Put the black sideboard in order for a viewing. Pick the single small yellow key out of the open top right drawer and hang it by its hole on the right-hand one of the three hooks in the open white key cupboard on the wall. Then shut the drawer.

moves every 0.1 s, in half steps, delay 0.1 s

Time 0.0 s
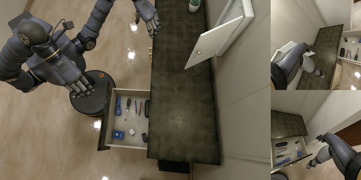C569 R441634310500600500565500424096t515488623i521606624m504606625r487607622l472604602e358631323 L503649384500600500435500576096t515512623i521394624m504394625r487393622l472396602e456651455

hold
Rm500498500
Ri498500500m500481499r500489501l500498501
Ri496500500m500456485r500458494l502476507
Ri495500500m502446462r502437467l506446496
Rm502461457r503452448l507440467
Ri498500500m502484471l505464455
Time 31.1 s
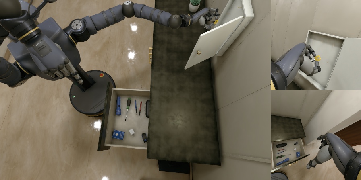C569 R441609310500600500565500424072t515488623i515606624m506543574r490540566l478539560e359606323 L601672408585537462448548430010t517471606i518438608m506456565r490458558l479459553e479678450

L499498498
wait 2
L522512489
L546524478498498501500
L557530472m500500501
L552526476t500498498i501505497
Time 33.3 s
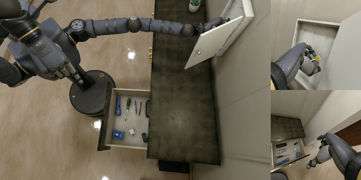C569 R441609310500600500565500424072t515488623i515606624m506543574r490540566l478539560e359606323 L618679398585537462447547429010t517471607i518438608m506455565r490458558l479459552e487680420

hold
hold
hold
L498500501
hold
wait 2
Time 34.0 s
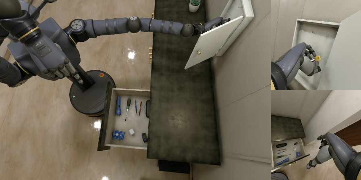C569 R441609310500600500565500424072t515488623i515606624m506543574r490540566l478539560e359606323 L618680399585538462447547429010t517471607i518438608m506455565r490458558l479459552e487680421

L506500501500500497500
L508500501499502496500
L509502498
L507502502
L506500501
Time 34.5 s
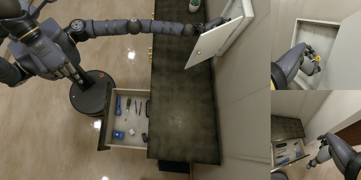C569 R441609310500600500565500424072t515488623i515606624m506543574r490540566l478539560e359606323 L619680399585536461448548430010t517471607i518438608m506455565r490458558l479459552e488680416

L503500500
hold
Lt500498498m500501501r499500501l500500501
hold
hold
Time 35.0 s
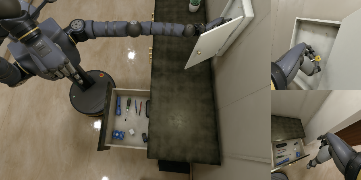C569 R441609310500600500565500424072t515488623i515606624m506543574r490540566l478539560e359606323 L620680399585536461448548430010t517471607i518438608m506456565r490458558l479459553e488679411

L500502500
L501504502501498502500
Le500492470
L499502498
hold
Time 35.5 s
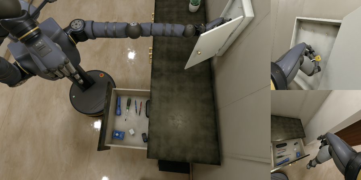C569 R441609310500600500565500424072t515488623i515606624m506543574r490540566l478539560e359606323 L620681399585537462448548429009t517471606i518437608m506456566r490458559l478459553e488678407

hold
hold
hold
hold
L500500500t500499499i500503499m500500501
L500502500r500500501l501500501
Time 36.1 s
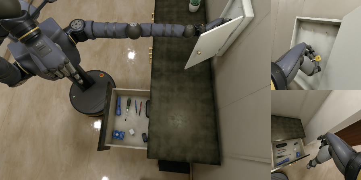C569 R441609310500600500565500424072t515488623i515606624m506543574r490540566l478539560e359606323 L620681399585537462448548429009t517471606i518437608m506456566r490458559l478459553e487678407

L499504498m500500501
Lm500500501r500501501
Le498498491
hold
hold
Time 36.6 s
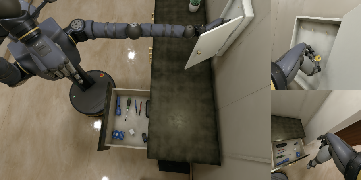C569 R441609310500600500565500424072t515488623i515606624m506543574r490540566l478539560e358606323 L620682399585537462448548429009t518471606i518437608m506456567r490459560l479459554e487678406

Lt500500499
Lt500500499i500501500
Lt500501500i500499500
Lt500502501i500497500
Lt499504501i499496500
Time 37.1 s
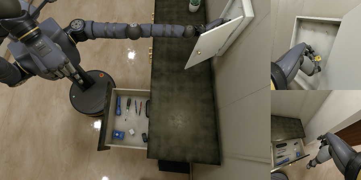C569 R441609310500600500565500424072t515488623i515606624m506543574r490540566l478539560e358606323 L620682399585537462448548429010t518472606i518437609m506456568r490459560l479459554e487678406

Lt499505500i499493499m500500503r500500502l500500502
Lm500500505r500501504
Lt500501500m500500505r500501504
Ll500500502
Lm500500502r500500502
